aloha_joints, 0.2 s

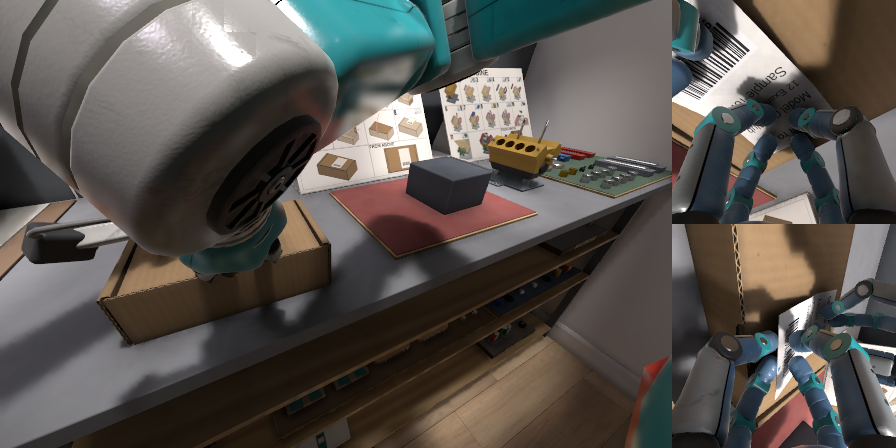R joints 74 27 -88 128 31 -112 167, 387 -91 94, 70 -15 -70, 35 -78 52, 15, tips 0 -15 123, 15 0 123, 0 14 123, -13 0 123. L joints 82 -2 -61 52 73 -85 -35, 469 -117 83, -1 -14 -99, 19 97 -14, 18, tips 0 14 122, 17 0 123, 0 -17 123, -17 0 123. Torso joints 431. Base. Head -35 31. Camera 148 -51 247, 69 -50 -52, -58 -81 0
[1.423, -0.037, -1.069, 0.905, 1.272, -1.490, -0.614, 0.14, 0.000, 0.014, 0.122, 0.017, 0.000, 0.123, 0.000, -0.017, 0.123, -0.017, 0.000, 0.123, 1.297, 0.472, -1.537, 2.242, 0.542, -1.962, 2.918, 0.12, 0.000, -0.015, 0.123, 0.015, 0.000, 0.123, 0.000, 0.014, 0.123, -0.013, 0.000, 0.123, 0.431, 0.000, 0.000, 0.000, -0.619, 0.550]

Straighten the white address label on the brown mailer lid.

[1.404, -0.054, -1.076, 0.873, 1.271, -1.465, -0.636, 0.24, 0.000, 0.026, 0.128, 0.017, 0.000, 0.123, 0.000, -0.016, 0.124, -0.017, 0.000, 0.123, 1.292, 0.479, -1.523, 2.252, 0.561, -1.960, 2.914, 0.12, 0.000, -0.015, 0.123, 0.015, 0.000, 0.123, 0.000, 0.014, 0.123, -0.013, 0.000, 0.123, 0.431, 0.000, 0.000, 0.001, -0.616, 0.550]
